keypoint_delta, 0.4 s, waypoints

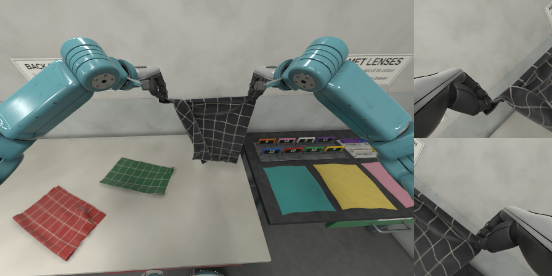R 151 218 446, -12 92 36, -8 -37 92, 0, tips 14 42 125, 22 51 126, 3 46 124. L -146 218 446, 19 92 35, -13 37 -92, 0, tips 14 -44 124, 21 -51 126, 6 -50 126. Base. Head 0 42. Camera 1500, 0 67 74, 100 0 0

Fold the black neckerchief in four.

R484495496508499503508499503t505532485i497479490m502493496 L480527502524497489523498489t505472486i499519490m499510495 E500501
